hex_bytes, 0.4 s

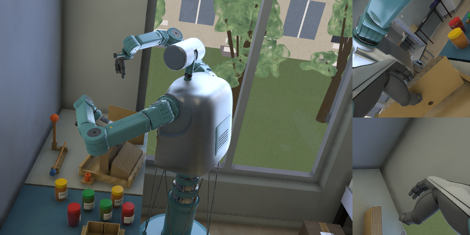R -179 830 1996, 6 100 1, -45 2 89, 53, tips 15 13 125, 21 81 125, 4 81 125. L -154 1014 1596, 26 96 6, -94 24 25, 40, tips 15 -18 124, 21 -73 125, 4 -73 125. Base. Camera 1941, 7 46 88, 99 -14 0

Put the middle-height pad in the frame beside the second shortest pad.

80080080080080080072B80080080080080080080080080080F7E783F800800800BB9800800800800800800800800800800800800
